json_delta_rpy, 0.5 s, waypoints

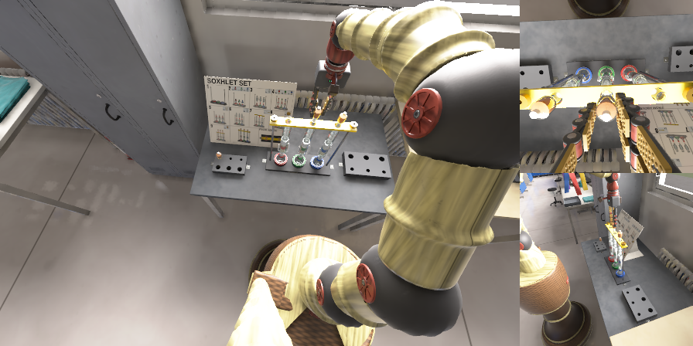R 595 155 1162, 0 0 -100, -19 98 0, 28. Base. Camera 36 211 1736, 40 12 -91, 29 -96 0

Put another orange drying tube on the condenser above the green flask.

{"arm": {"position": {"x": 0.2, "y": 0.5, "z": -11.4}, "rotation": {"roll": -0.1, "pitch": 0.1, "yaw": 0.0}, "grip": 0.19}, "base": {"forward": -0.1, "left": 0.1, "turn_left": 0.0}}
